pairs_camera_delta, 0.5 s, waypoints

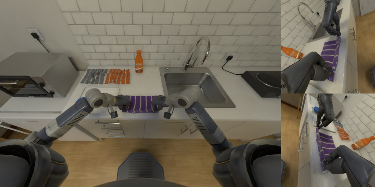R 101 104 609, 0 62 79, -78 -49 39, 0, tips 14 40 125, 25 49 125, 5 50 125, -10 43 56, -22 42 51. L -99 102 610, 0 62 78, -79 49 -38, 0, tips 15 -40 125, 16 -53 126, 6 -45 63, -10 -43 56, -22 -42 51. Base. Head 0 52. Camera 1540, 0 -62 -78

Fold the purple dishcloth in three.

R: position x=+2 y=-1 z=+4 rotation rx=-1.6 ry=+0.0 rz=+0.0 thumb thumb_x=+5 thumb_y=+32 thumb_z=-15 index index_x=-6 index_y=-15 index_z=-7 middle middle_x=-1 middle_y=-13 middle_z=-8 ring ring_x=+0 ring_y=+0 ring_z=+0 little little_x=+1 little_y=-1 little_z=+1 | L: position x=+0 y=-1 z=+3 rotation rx=-1.6 ry=+0.0 rz=+0.0 thumb thumb_x=+3 thumb_y=-31 thumb_z=-15 index index_x=+7 index_y=+31 index_z=-16 middle middle_x=+0 middle_y=+0 middle_z=+1 ring ring_x=+0 ring_y=+0 ring_z=+0 little little_x=+1 little_y=+1 little_z=+0 | base forward=+0 left=+0 turn_left=+0.0
